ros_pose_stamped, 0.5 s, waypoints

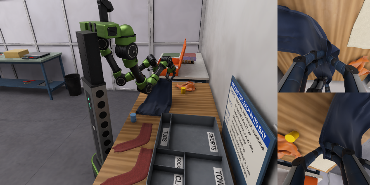R 620 -55 201, 3 20 -98, -99 15 0, 0, tips 0 -9 146, 12 9 146, -12 7 147. L 535 23 200, 13 -16 -98, 76 65 -1, 0, tips 0 12 144, 12 -6 144, -12 -4 146. Base. Camera -476 -1319 849, 46 78 -42, 85 -52 -5
right_pose: {position: {x: 0.6196, y: -0.0554, z: 0.2012}, orientation: {x: -0.649, y: 0.754, z: 0.067, w: 0.080}}
right_gripper: {position: 0.0001}
right_thumb: {thumb_x: 0.0000, thumb_y: -0.0089, thumb_z: 0.1457}
right_index: {index_x: 0.0115, index_y: 0.0093, index_z: 0.1464}
right_middle: {middle_x: -0.0115, middle_y: 0.0073, middle_z: 0.1471}
left_pose: {position: {x: 0.5352, y: 0.0227, z: 0.2000}, orientation: {x: 0.415, y: 0.904, z: -0.047, w: 0.094}}
left_gripper: {position: 0.0003}
left_thumb: {thumb_x: 0.0000, thumb_y: 0.0124, thumb_z: 0.1444}
left_index: {index_x: 0.0115, index_y: -0.0061, index_z: 0.1445}
left_middle: {middle_x: -0.0115, middle_y: -0.0039, middle_z: 0.1458}
base: {forward: 0.0000, left: 0.0000, turn_left: 0.000}

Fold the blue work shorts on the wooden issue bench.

right_pose: {position: {x: 0.6203, y: -0.0554, z: 0.2552}, orientation: {x: -0.649, y: 0.754, z: 0.066, w: 0.080}}
right_gripper: {position: 0.0000}
right_thumb: {thumb_x: 0.0000, thumb_y: 0.0178, thumb_z: 0.1304}
right_index: {index_x: 0.0115, index_y: -0.0106, index_z: 0.1372}
right_middle: {middle_x: -0.0115, middle_y: -0.0141, middle_z: 0.1356}
left_pose: {position: {x: 0.5347, y: 0.0233, z: 0.2545}, orientation: {x: 0.415, y: 0.904, z: -0.046, w: 0.094}}
left_gripper: {position: 0.0000}
left_thumb: {thumb_x: 0.0000, thumb_y: -0.0104, thumb_z: 0.1324}
left_index: {index_x: 0.0115, index_y: 0.0088, index_z: 0.1377}
left_middle: {middle_x: -0.0115, middle_y: 0.0141, middle_z: 0.1361}
base: {forward: 0.0000, left: 0.0002, turn_left: 0.000}
